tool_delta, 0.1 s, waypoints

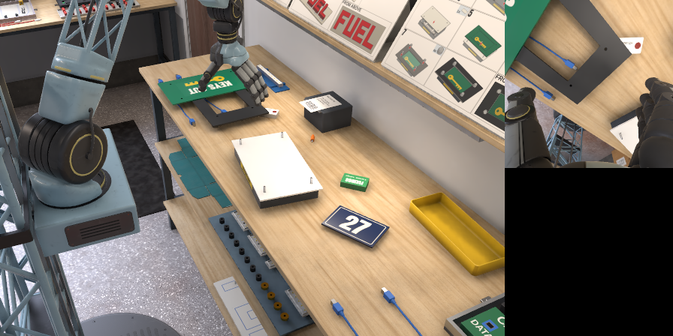R -80 761 1508, 2 100 0, 91 -2 -41, 152, tips 0 -106 168, 30 103 170, 0 103 170, -30 104 170. Camera 869, -1 57 82, 100 2 0

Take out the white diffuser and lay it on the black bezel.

R438570502501500476500t500500500i500501499m500500500r500499499
